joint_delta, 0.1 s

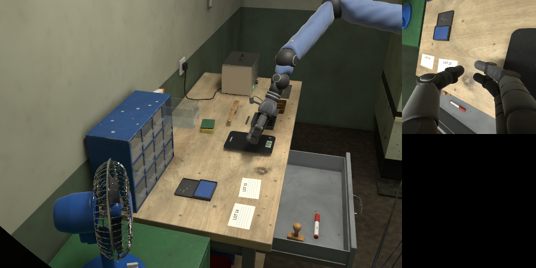R joints 94 48 -116 116 -32 -11 -123, 742 -87 1019, 30 51 -81, 15 -86 -48, 20, tips 0 -22 177, 15 21 178, -15 21 178. Torso joints 856. Camera 543 1360 1835, 25 -84 -48, -96 -28 -1

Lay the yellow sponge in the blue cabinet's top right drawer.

R516519493444495588465501t500500500i500500500m500500500 T496
